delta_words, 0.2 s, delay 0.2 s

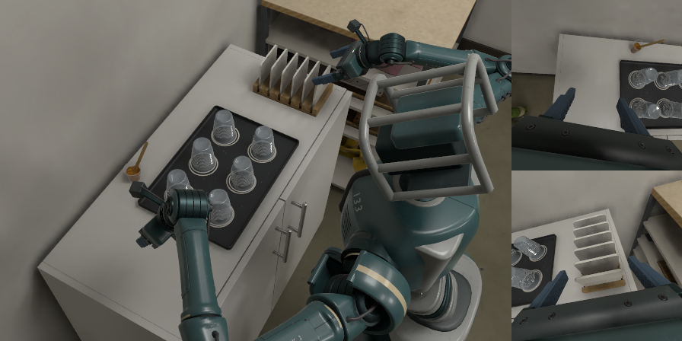R 224 1065 1153, -67 65 36, 47 -1 88, 110. L -174 1011 604, -39 87 31, 62 0 78, 76. Base. Camera 2002, 2 80 60, 100 -3 0

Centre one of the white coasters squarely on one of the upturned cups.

R left 1 down 10 away 1 L right 0 tipaway 0 B500500500
